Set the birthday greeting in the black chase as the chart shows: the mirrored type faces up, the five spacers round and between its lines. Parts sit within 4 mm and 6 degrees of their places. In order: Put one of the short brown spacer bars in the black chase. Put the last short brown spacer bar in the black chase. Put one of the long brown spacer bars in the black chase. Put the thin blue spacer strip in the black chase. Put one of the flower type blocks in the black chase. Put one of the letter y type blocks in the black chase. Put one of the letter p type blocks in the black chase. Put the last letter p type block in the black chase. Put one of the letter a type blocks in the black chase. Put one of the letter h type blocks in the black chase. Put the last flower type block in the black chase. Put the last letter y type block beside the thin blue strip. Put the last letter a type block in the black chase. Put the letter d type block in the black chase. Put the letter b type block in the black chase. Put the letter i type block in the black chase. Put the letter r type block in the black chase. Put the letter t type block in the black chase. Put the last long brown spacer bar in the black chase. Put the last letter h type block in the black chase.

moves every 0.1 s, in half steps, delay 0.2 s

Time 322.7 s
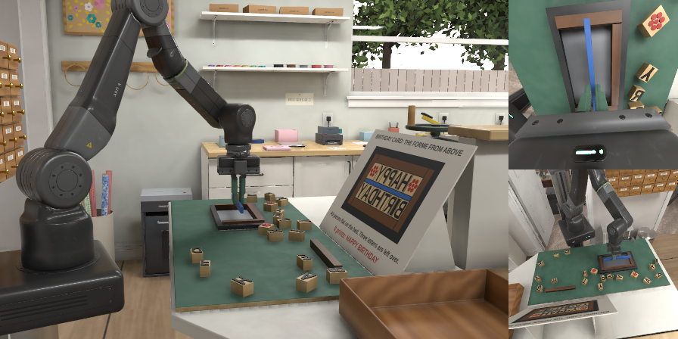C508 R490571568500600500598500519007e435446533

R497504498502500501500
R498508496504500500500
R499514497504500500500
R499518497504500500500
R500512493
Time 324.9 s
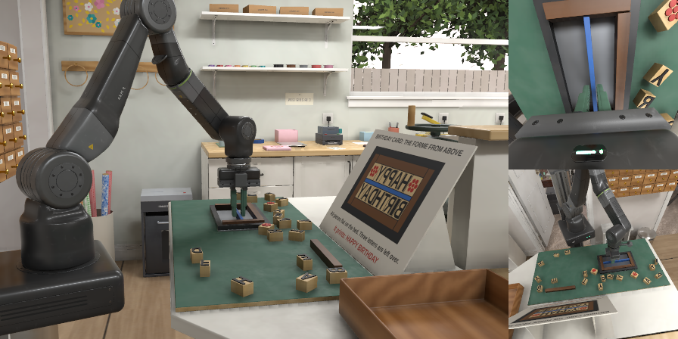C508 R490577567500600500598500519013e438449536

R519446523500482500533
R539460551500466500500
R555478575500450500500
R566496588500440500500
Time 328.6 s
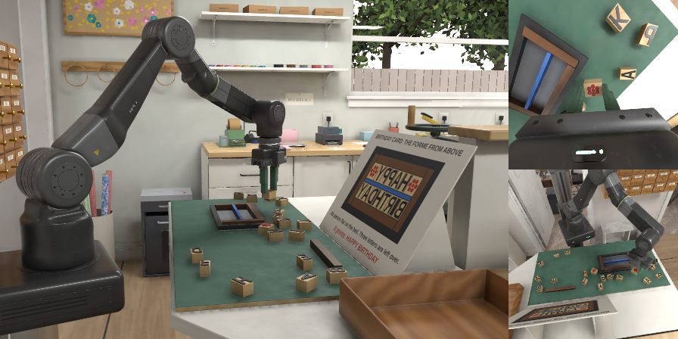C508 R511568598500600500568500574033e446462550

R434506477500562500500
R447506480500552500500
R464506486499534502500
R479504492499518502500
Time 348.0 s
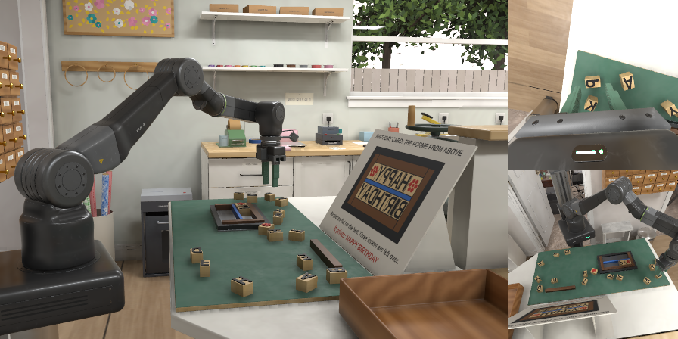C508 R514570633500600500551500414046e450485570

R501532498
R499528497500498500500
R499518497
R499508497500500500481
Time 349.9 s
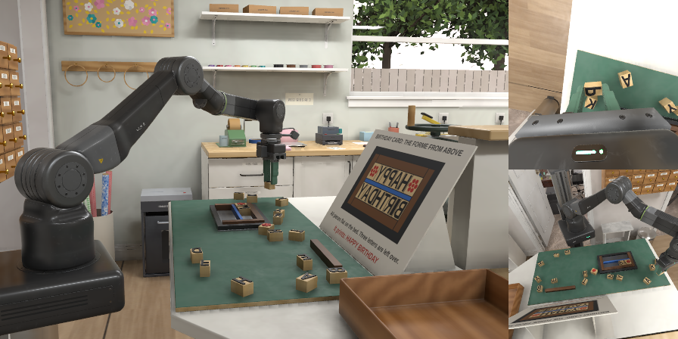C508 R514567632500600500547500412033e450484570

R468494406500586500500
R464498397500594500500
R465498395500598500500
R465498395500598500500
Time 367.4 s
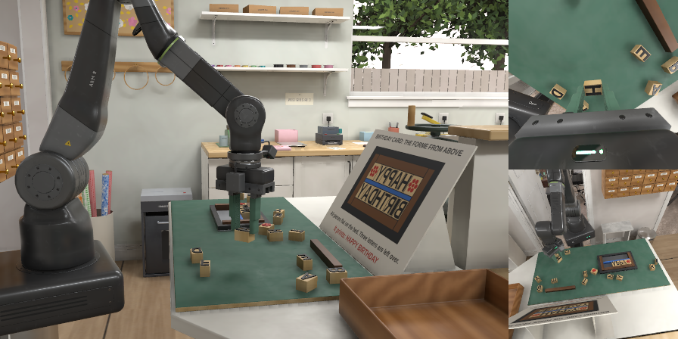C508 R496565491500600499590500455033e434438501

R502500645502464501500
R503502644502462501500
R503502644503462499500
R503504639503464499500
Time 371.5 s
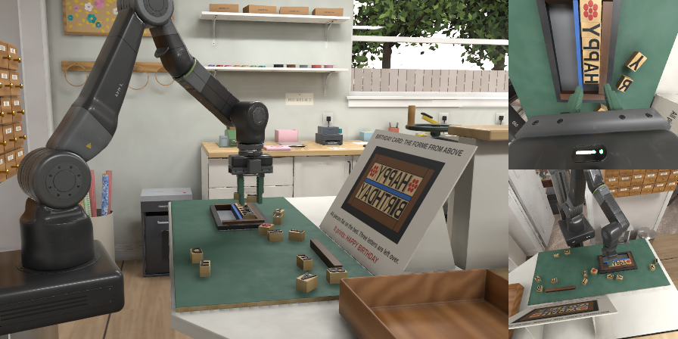C508 R499568560500600500594500533039e438447530

R530504427500424500500
R525508438500434500500
R520510451500448500500
R512508468498466499500
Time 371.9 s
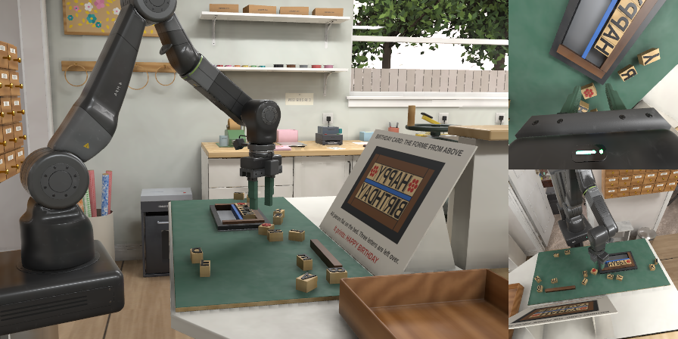C508 R506568544500600500563500578046e442446523

R506504482498482499500
R500502493
R499502497500498500500
hold
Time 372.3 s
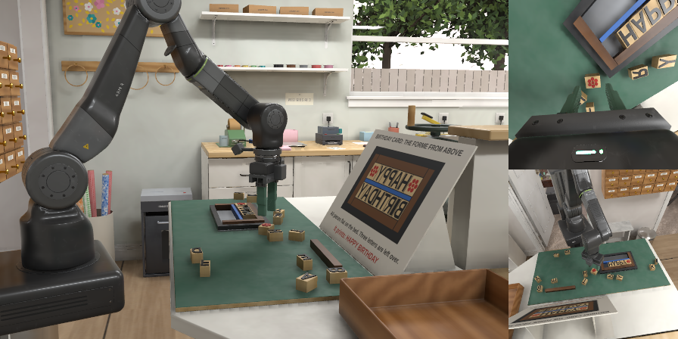C508 R509570538500600500544500590046e445447521

hold
R497500501
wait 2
R498498499
hold
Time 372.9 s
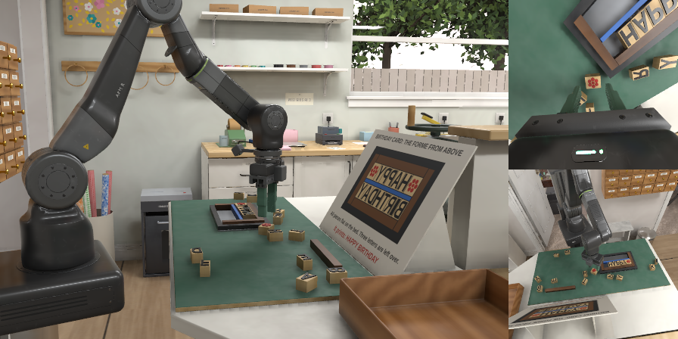C508 R509570538500600500543500590046e445447521

R497498501
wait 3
R498512499
R496526500
R496532500
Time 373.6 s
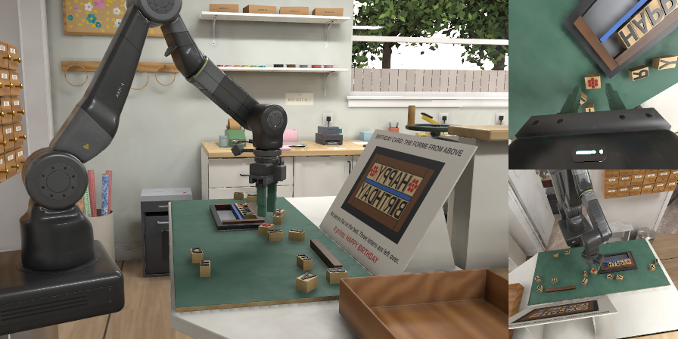C508 R509571539500600500543500590046e446447521

R498530499
R498520499
R498508499501498498481
R498502499
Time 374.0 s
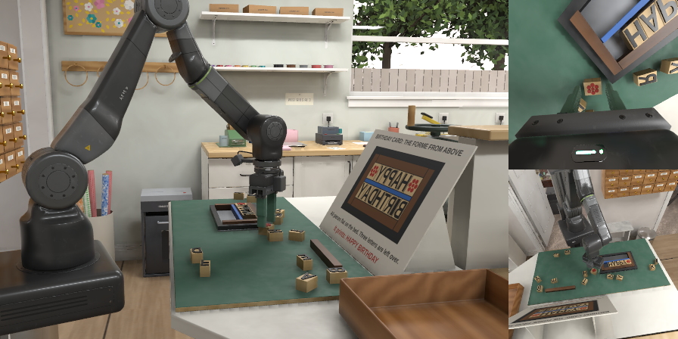C508 R509578539500600500543500590046e449450523

R498500499500500500500
hold
hold
hold
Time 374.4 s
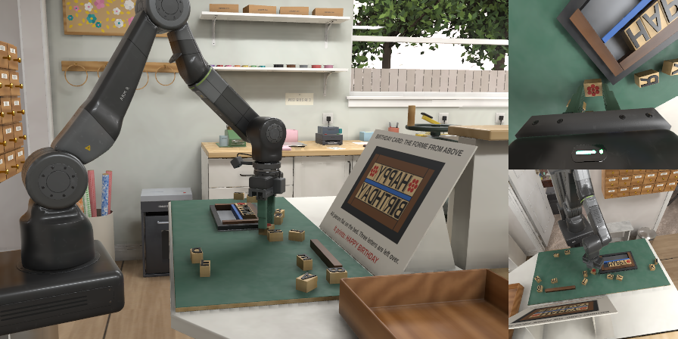C508 R508578539500600500543500590034e449450524

R498484499500500500492
R498466499
R497454501500502500500
R496452502500506500500
R490466513500520500500
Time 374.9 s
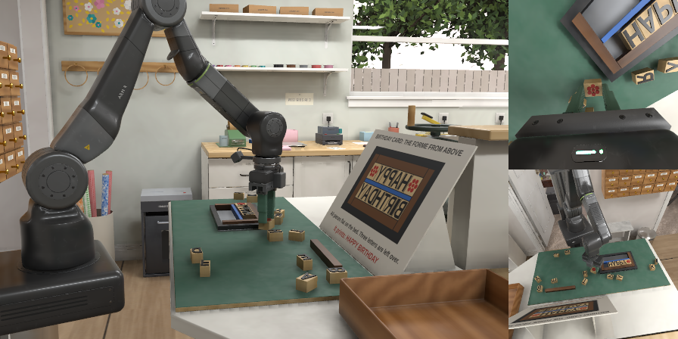C508 R508572539500600500543500590033e446447522

R484480523500536500500
R477492535500556500500
R471498545500568500500
R470500547500570500500
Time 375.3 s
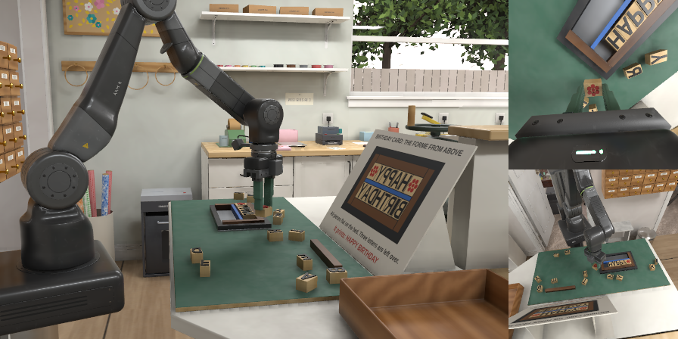C508 R506567543500600500561500579033e442445521

R472504544500568500500
R477506535500558500500
R481506528502546501500
R487504518502530501500
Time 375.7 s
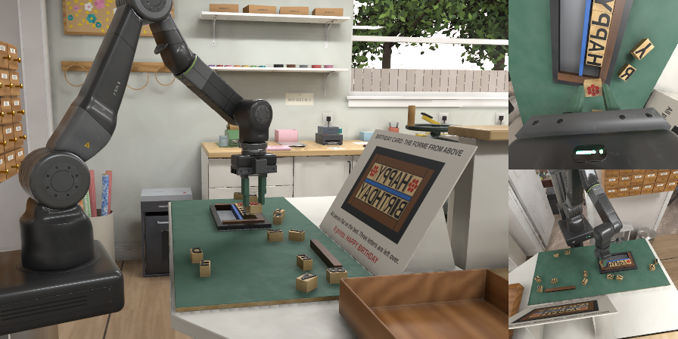C508 R500568553500600499593500538033e439445526

R493502508500516500500
R496502502
hold
hold
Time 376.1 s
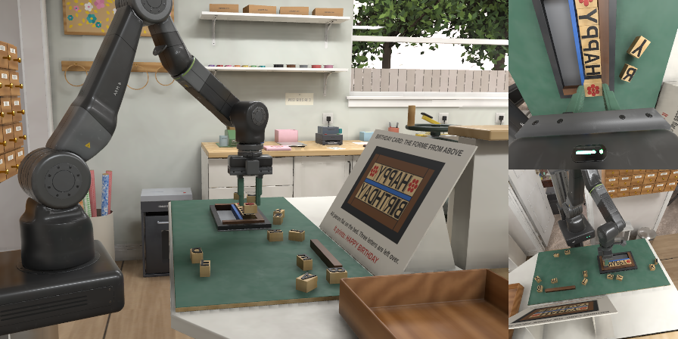C508 R498569556500600500598500519033e438446528

hold
R501504498501500498500
R500508500
R498510499
R498510499
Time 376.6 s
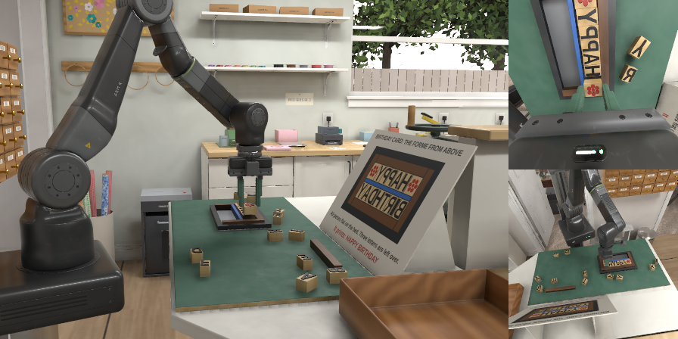C508 R498570556500600500598500519033e439446528

R497506501
R498502503
R498506503
R499512502
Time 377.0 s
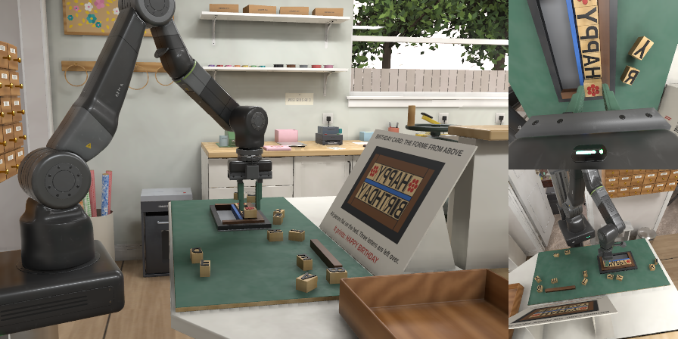C508 R498572557500600500598500519033e439447529

R500516500
R501518498
R501514498
R501508498500500500510
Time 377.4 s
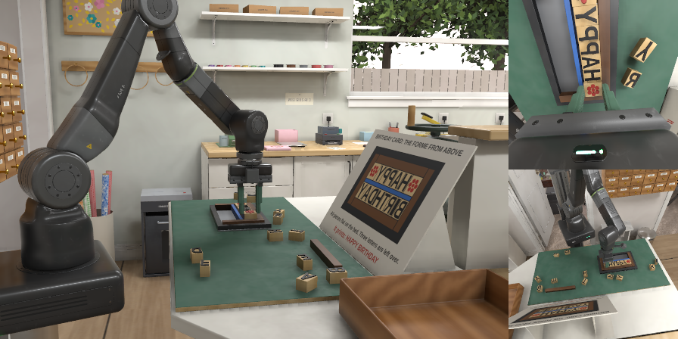C508 R498575557500600500598500519033e441448531

R501504498500500500506
hold
hold
hold
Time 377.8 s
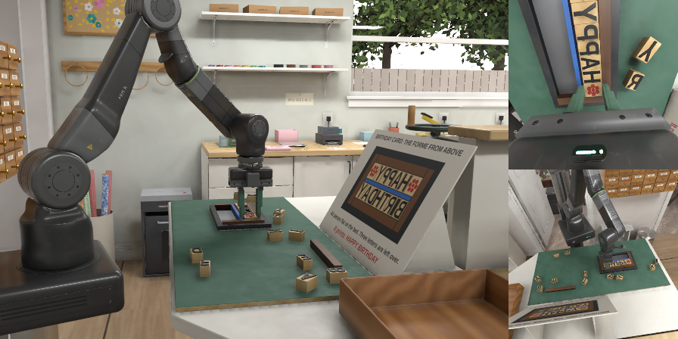C508 R498577557500600500598500519039e442449532

hold
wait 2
R498484499
R500468500500502500500
R502458504501512498500
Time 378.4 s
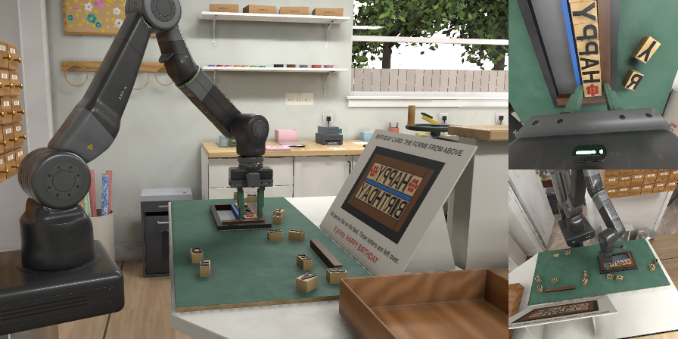C508 R498577557500600500598500519039e442449532

R506458506500526500507
R515468514500550500500
R524482522500572500500
R526492527500586500500
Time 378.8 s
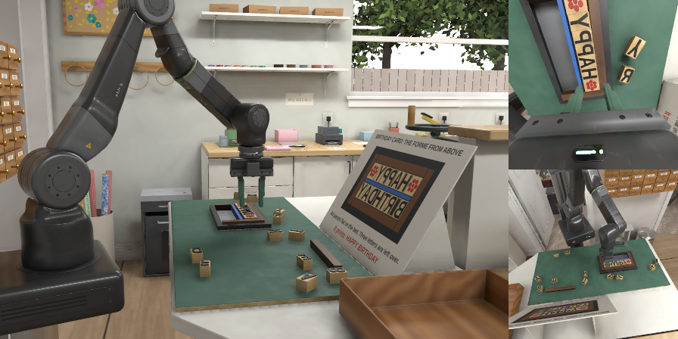C508 R499569558500600500600500509039e439446529

R527496528500594500500
R529500529500596500500
R529500529500596500500
R529500529501596498500
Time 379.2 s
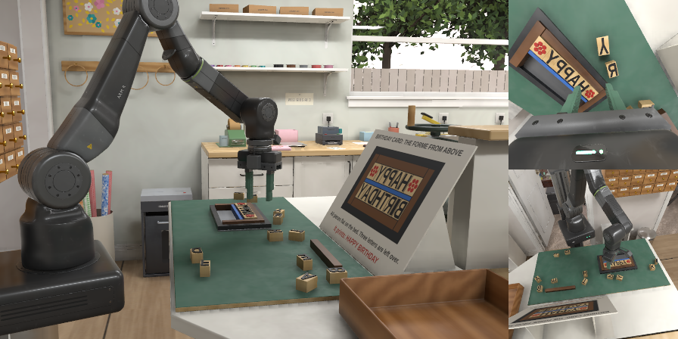C508 R505567564500600499585500448046e442449532

R530498527501596498500
R529502526500592500500
R527506525500586500500
R522510522501572498500
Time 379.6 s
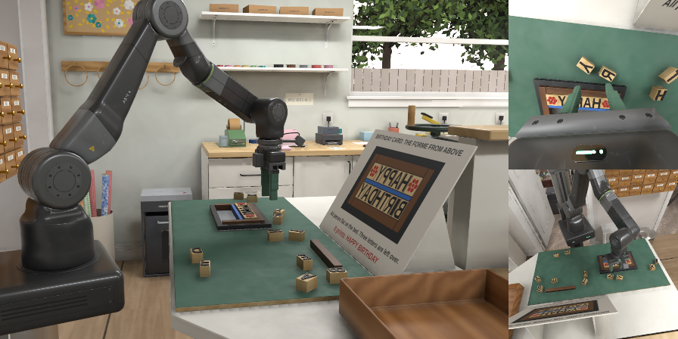C508 R513567572500600499519499402046e447455537

R516510516501556498500
R509506508503536499500
R505504503502518501500
R502502501500508500500
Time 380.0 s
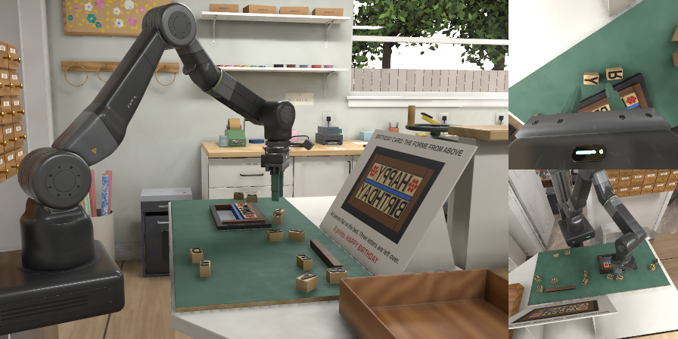C508 R517569576500600499472499404046e450458540

R498504499
hold
hold
hold
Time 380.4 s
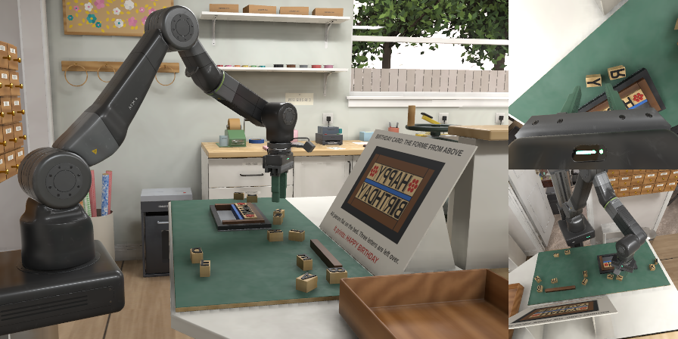C508 R518570577500600500463500407046e451459541

R499512497
R498526496
R499532497
R498528499
R498520499
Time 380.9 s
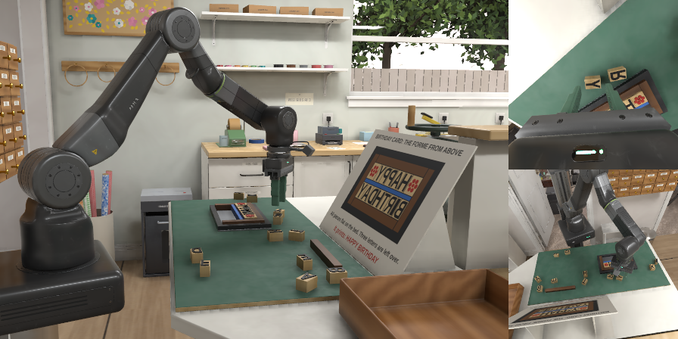C508 R518574576500600500463500407046e453461542

R498508499500502500481
hold
R498500499
hold
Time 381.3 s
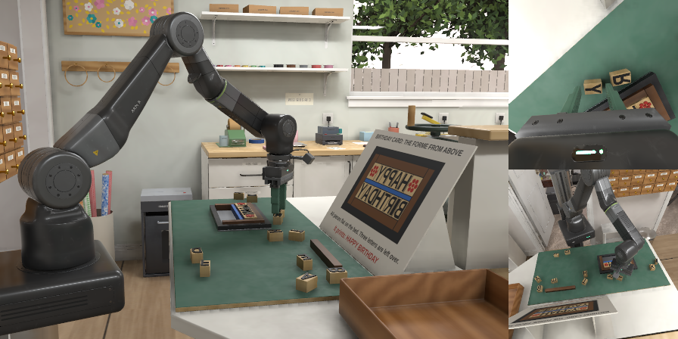C508 R518578577500600499463499407046e454462543

hold
hold
hold
R499498497501500498492
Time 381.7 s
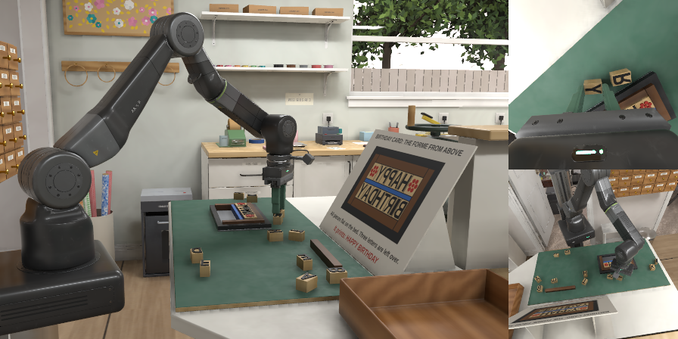C508 R518578577500600499463499407034e454462543

hold
hold
hold
R498480499
R498460499500498500500
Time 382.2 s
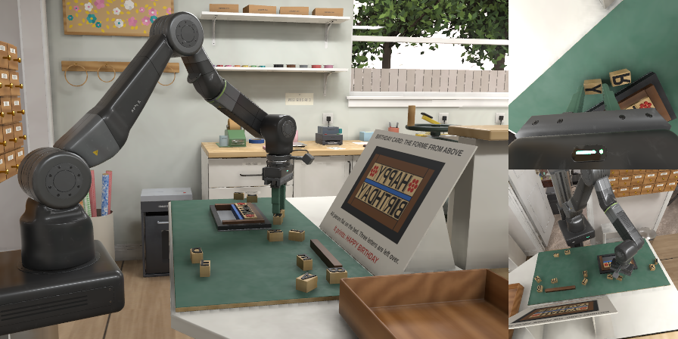C508 R518578576500600500463500407033e454462543

R497446498
R495446501500494500500
R485458505500478500500
R473476507499458502500
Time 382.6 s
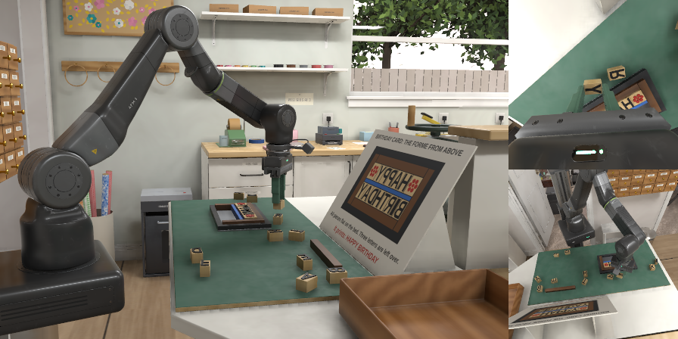C508 R518569576500600500464500407033e451459541

R460490513500436500500
R450498517500420500500
R445498518500414500500
R442498519499412502500
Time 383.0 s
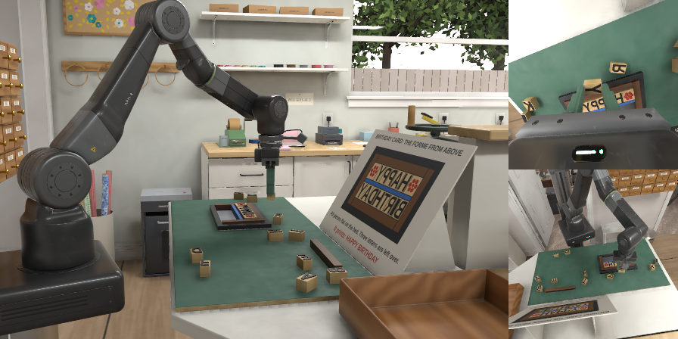C508 R511565579500600500503500400033e446455539

R442498519499410502500
R443498517502410501500
R443500517502410501500
R443500517500410500500
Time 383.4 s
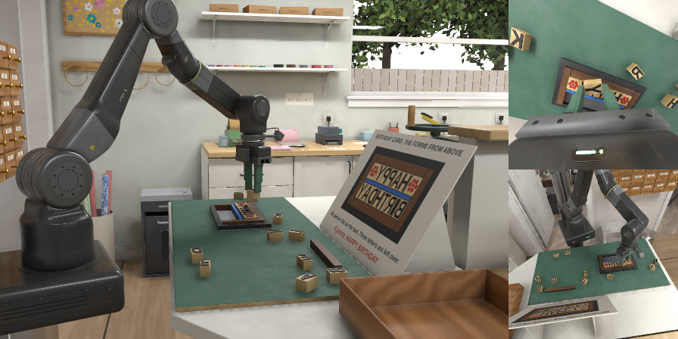C508 R497565584500600500572500430033e437451540

R445504518500414500500
R450510517500420500500
R460512513500434500500
R467512508500448500500
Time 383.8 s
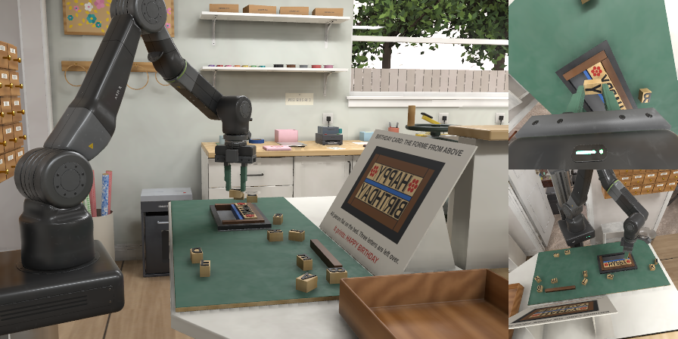C508 R486566588500600500598500482033e432449541

R476510504502466501500
R489506503502482501500
R496502500
hold
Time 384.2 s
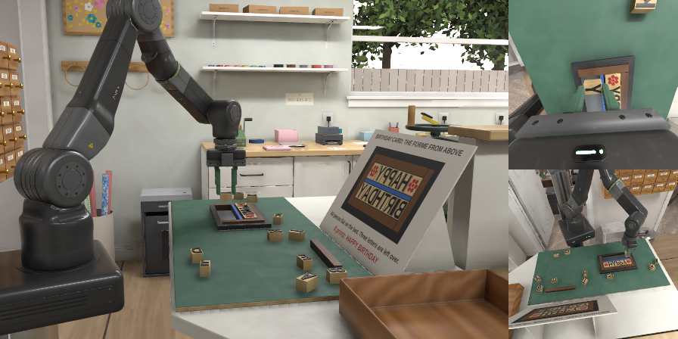C508 R480569590500600500599500517033e429449542

hold
R499504495
R500512493
R499518495
R499522497
